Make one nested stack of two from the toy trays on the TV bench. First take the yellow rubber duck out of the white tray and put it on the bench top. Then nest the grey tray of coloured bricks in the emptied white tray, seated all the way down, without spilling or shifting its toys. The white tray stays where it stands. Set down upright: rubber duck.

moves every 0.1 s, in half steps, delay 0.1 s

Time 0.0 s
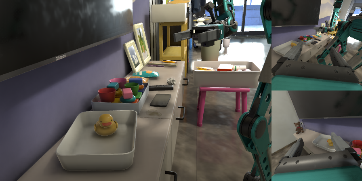C518 R542523451419507441441504581094e585453515 L582517355467507594594506532094e658477329

hold
R500502500
R500506500 L500498500
R500512500e500512500 Le508512498
R500518500e498518502 Le514520496
R500522500e498524502 Le516524494
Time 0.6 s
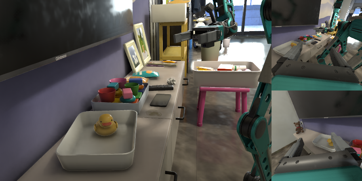C518 R542525451419507441441504581094e585455515 L582517355467507594595506532094e660479328

R500526500e500526502 Le516524494
R500530500e500532500 Le516528494
R500534500e500536500 Le516532494
R500538500e500538500 Le518534492
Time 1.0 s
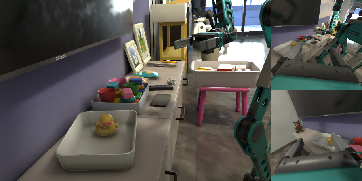C518 R542531451419507441441504581094e585462515 L582517355467507594594506532094e663485327

R500540500e500540500 Le516534492
R500542500e500540500 Le514534492
R500542500e500542500 Le514534492
R500540500e500540500 Le512534492
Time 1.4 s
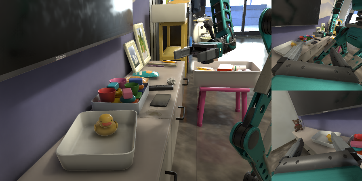C518 R542541451419507441441504581094e585471515 L582517355467507594595506532094e667493325

R500540500e500540500 Le512534492
R500538500e500538502 L500500500e510534492
R500534500e500536502 Le508532492
R500530500e498530502 Le506528492
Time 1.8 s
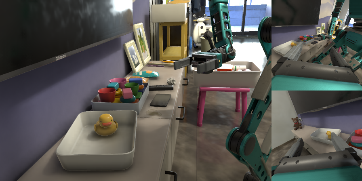C518 R542549451419507441441504581094e586480515 L582517355467507594595505532094e669500323

R500528500e500526500 Le506522494
R500522500e500522500 L500502500e504518496
R500516500e500516500 Le502514498
R500512500e500512500
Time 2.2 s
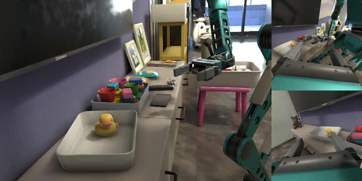C518 R542555451419507441441504581094e585485516 L582517355467507594594505532094e670504322

hold
hold
hold
hold
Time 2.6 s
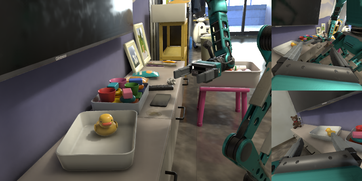C518 R542556451419507441441504581094e585485516 L582517355467507594594506532094e670505322

R492502498500504498500
R484506494498508494500
R470510490498516488500
R458512486498524482500
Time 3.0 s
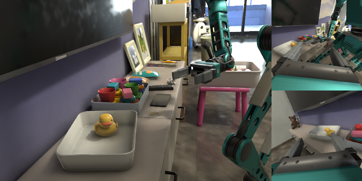C518 R538557450416511447447508585094e586487515 L582517355467507594594506532094e670505322

R450514484496528478500
R448514484496528478500
R450516484496528478500
R450516482496530478500
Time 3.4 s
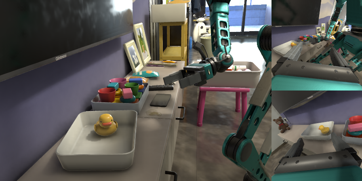C518 R527560446409524465469517593094e588491512 L582517355467507594594506532094e670505322

R450516482496530478500
R450516484496528478500
R452516484496528476500
R452516482496530476500
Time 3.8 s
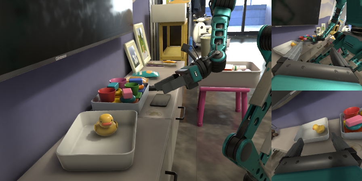C518 R516564443409539485494523597094e589498505 L582517355467507594594506532094e670505322

R452516482496530478500
R452516484496530478500
R454516484496530478500
R454516484496528478500
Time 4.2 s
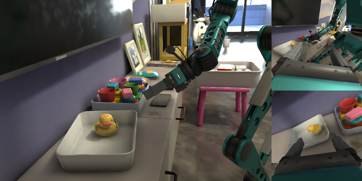C518 R505567439415553504520526595094e586506493 L582517355467507594594506532094e670505322

R456516482496528476500
R456516482496530476500
R456514482496530478500
R456514482496528478500
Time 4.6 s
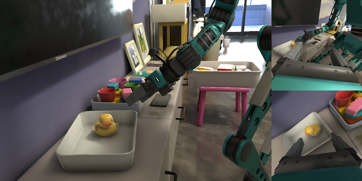C518 R495570435429567520545523586094e577512479 L582517355467507594594506532094e670505322

R456514480496528478500
R456514480496530478500
R458514480496528478500
R464512482496524480500
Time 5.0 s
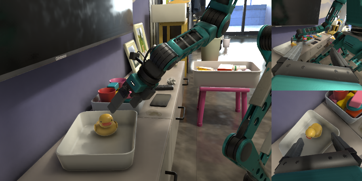C518 R485574430447579531566515574094e566513462 L582517355467507594594506532094e670505322

R474508486496518486500
R484504492498512492500
R492502496
R498500498
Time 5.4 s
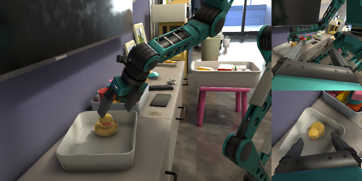C518 R481575428456583535574511566094e560511454 L582517355467507594594506532094e670505322

hold
hold
R496508506500502500500
R490520510500504500500
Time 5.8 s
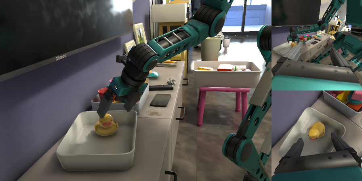C518 R481576428456583535574511566094e560511454 L582517355467507594594506532094e670505322

R478538516500506500500
R470552522500508500500
R470556526500508500500
R472552524500508500500
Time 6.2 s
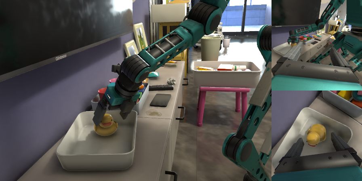C518 R475586433458583537578511562094e553507448 L582517355467507594594506532094e670505322

R478542518500506500500
R486528512500504500500
R494516508
hold
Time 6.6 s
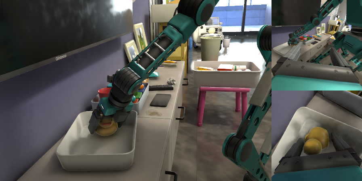C518 R471593436459583539580511559094e545499438 L582517355467507594594506532094e670505322

hold
R502500502500500500474
hold
hold
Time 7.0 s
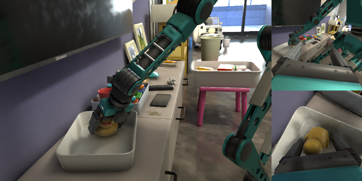C518 R472593436459583539580511559085e545500439 L582517355467507594594506532094e670505322

hold
hold
hold
hold
R498500500500500500504
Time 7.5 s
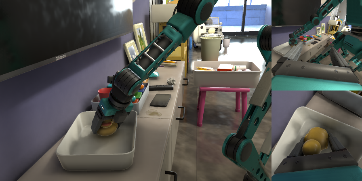C518 R472593436459583539580511559075e545500439 L582517355467507594594506532094e670505322

hold
hold
R502500500
hold
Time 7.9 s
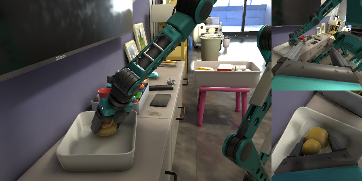C518 R472593436459583539580511559075e545499438 L582517355467507594594506532094e670505322

hold
hold
R498490500
R498478500
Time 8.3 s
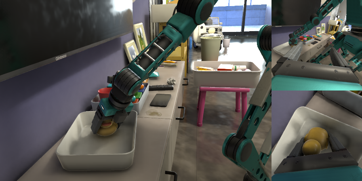C518 R471592436459583539580511559075e546500440 L582517355467507594594506532094e670505322

R500456500
R502438502
R510432506500502500500
R520438512500504500500
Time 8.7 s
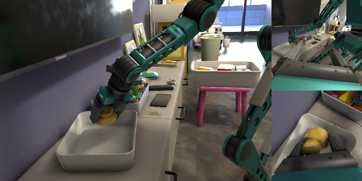C518 R472580437460583539580511559075e553507451 L582517355467507594595506532094e670505322

R542458524500506500500
R562480538500510500500
R576494546500512500500
R580498548500514500500
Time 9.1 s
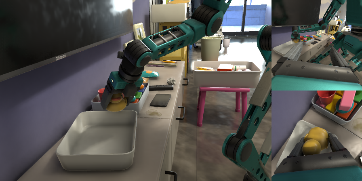C518 R485574444462583541584512553075e564511464 L582517355467507594595506532094e670505322

R582500550500514500500
R582502550502512500500
R580504548502512500500e566504540
R572508544500512500500
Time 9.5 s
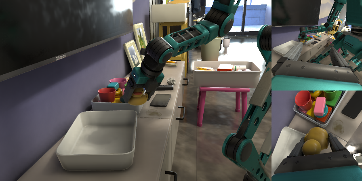C518 R503574455466583545588512545075e578513475 L582517355467507594595506532094e670505322

R554522532500510500500
R534536520
R516550510
R504556502500502500500
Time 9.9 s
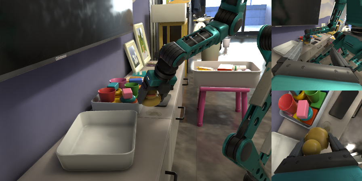C518 R512582460468583546590512541075e585513477 L582517355467507594594506532094e670505322

R500556498
R500552498
R500538500
R500520498
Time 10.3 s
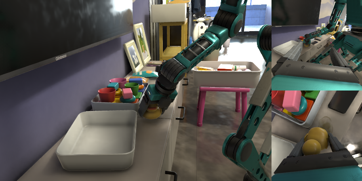C518 R512593460469583547591512540075e582514473 L582517355467507594594506532094e670505322

R500508498
R500502500
hold
hold
R500500500500500500519
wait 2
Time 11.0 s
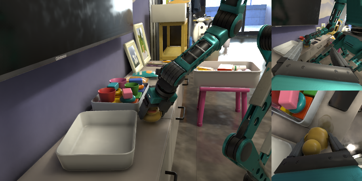C518 R512594460469583547591512540075e582514473 L582517355467507594594506532094e670505322

hold
hold
hold
R502492498
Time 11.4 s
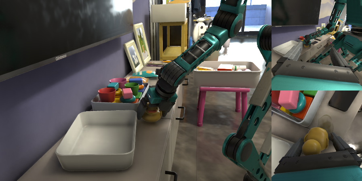C518 R512594460469583547591512540094e582514473 L582517355467507594594506532094e670505322

R506474494
R510450488500500500460
R512428480500500500460
R512420486500502500460
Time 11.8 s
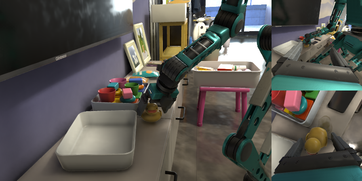C518 R513586458469583546591512540094e585514476 L582517355467507594594506532094e670505322

R510428504500508498500
R504448534500518498460
R494472564500528498460
R490488582498534498460e498496512
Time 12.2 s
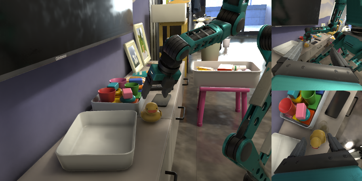C518 R515572462474583549594511532062e586513479 L582517355467507594594506532094e670505322

R490492590498536498460e496496512
R490492592498536498462
R488494590498536498500
R488494586498534498500
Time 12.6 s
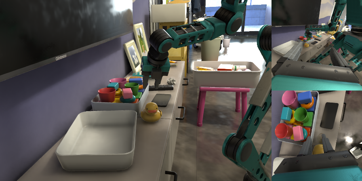C518 R512570482489585552599510504026e584511483 L582517355467507594594506532094e670505322

R490492582498534498500
R492494568500528498500
R494496544500518500500
R496498524500510500500
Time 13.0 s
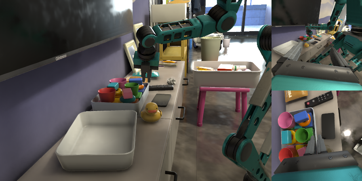C518 R510569498502585552598509482011e580510485 L582517355467507594594506532094e670505322

hold
hold
hold
R498510504
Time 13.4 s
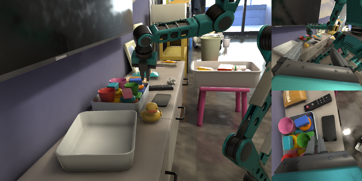C518 R510569500504585552597508479011e579510485 L582517355467507594594506532094e670505322

R498524508
R496538512
R494548516
R496548512
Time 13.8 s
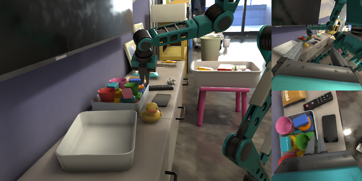C518 R509575502504585552597508479011e577510484 L582517355467507594594506532094e670505322

R500540506
R502528502
R502518500
R502510500
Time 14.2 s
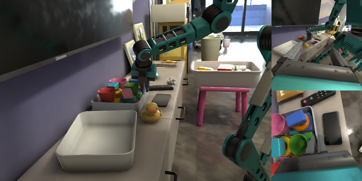C518 R509583503504585552597508479011e575510482 L582517355467507594594506532094e670505322

hold
hold
hold
R500502500
R500506500
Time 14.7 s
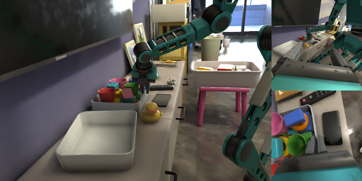C518 R509584503504585552597508479011e575510482 L582517355467507594594506532094e670505322

R500508498
R500508498
R500508500
R500508500
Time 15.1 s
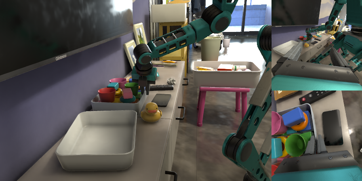C518 R509586503504585552597509479011e575510481 L582517355467507594594506532094e670505322

R500508500
R502508500
R502506500
R502506500
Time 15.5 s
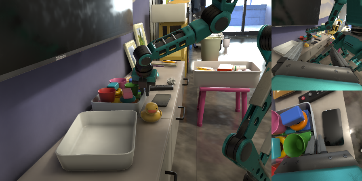C518 R509587503504585552597509479011e574510481 L582517355467507594594506532094e670505322

R502506500
hold
hold
R502502500500500500489
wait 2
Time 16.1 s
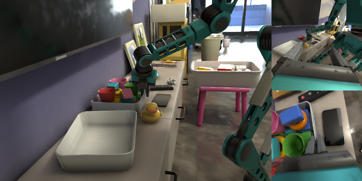C518 R509587503503585552597509479011e574510481 L582517355467507594594506532094e670505322

hold
hold
hold
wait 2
R500492500
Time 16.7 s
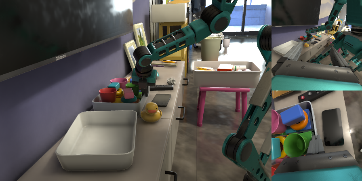C518 R509587503504585552597508479003e574510481 L582517355467507594594506532094e670505322

R500480500500500500500
R496456502
R494436502
R496426500e522498516
